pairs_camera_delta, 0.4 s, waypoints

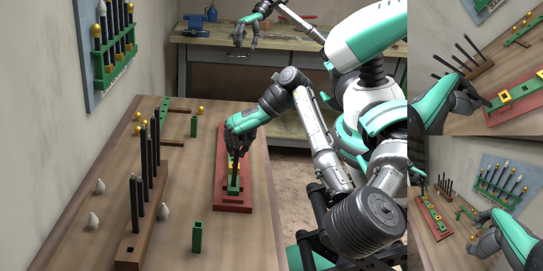R 158 -333 1323, -9 99 7, -86 -5 -51, 43, tips 15 18 124, 24 75 126, 6 76 125, -10 41 66, -21 39 60. L 83 42 882, -8 88 46, 100 7 3, 1, tips 16 -36 125, 16 -59 126, 6 -45 63, -10 -43 55, -22 -42 51. Base. Camera 615, 5 -88 -48

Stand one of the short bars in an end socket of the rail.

R: position x=+0 y=+0 z=+0 grip=+1 thumb thumb_x=+0 thumb_y=+0 thumb_z=+0 index index_x=+0 index_y=+0 index_z=+0 middle middle_x=+0 middle_y=+1 middle_z=+0 ring ring_x=+0 ring_y=+0 ring_z=+0 little little_x=+0 little_y=+0 little_z=+0 | L: position x=+0 y=+5 z=+3 grip=-1 thumb thumb_x=+0 thumb_y=-9 thumb_z=-3 index index_x=+1 index_y=+10 index_z=-4 middle middle_x=+0 middle_y=+0 middle_z=+0 ring ring_x=+0 ring_y=+0 ring_z=+0 little little_x=+1 little_y=+1 little_z=+1 | base forward=+0 left=+0 turn_left=+0.0
